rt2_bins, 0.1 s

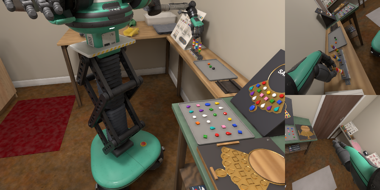R 342 -377 1263, 0 0 -100, 100 0 0, 30, tips 55 104 74, 27 143 97, 5 153 102, -18 145 97, -40 123 85. L 61 725 920, 1 0 -100, -93 37 -1, 5, tips 15 -36 124, 22 -59 126, 4 -53 124, -13 -51 122, -27 -53 109. Base. Camera 799 -507 1334, -62 57 -55, 70 72 -4

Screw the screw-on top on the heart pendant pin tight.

0 128 128 128 128 128 128 177 128 128 128 128 128 128 128 128 128 128 128 128 128 128 128 128 128 128 128 129 127 239 128 129 128 128 127 128 128 128 128 128 127 128 128 127 128 128 128 128
